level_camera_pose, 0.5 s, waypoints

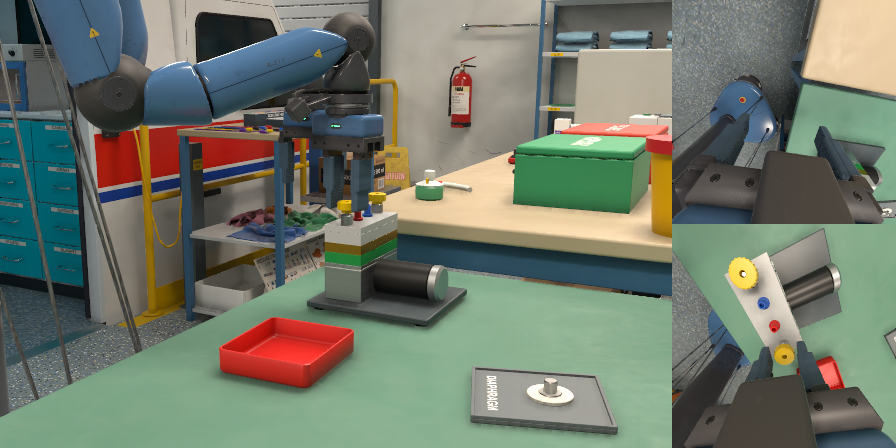R 16 186 1075, 0 100 0, 76 0 -65, 36. L -42 195 1367, 0 100 0, 88 0 -47, 94. Base. Camera 347, 0 20 98, 100 0 0
R504546519500600500576500435036 L490549592500600500588500453094 B500500500

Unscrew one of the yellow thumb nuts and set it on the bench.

R504547519500600500477500403036
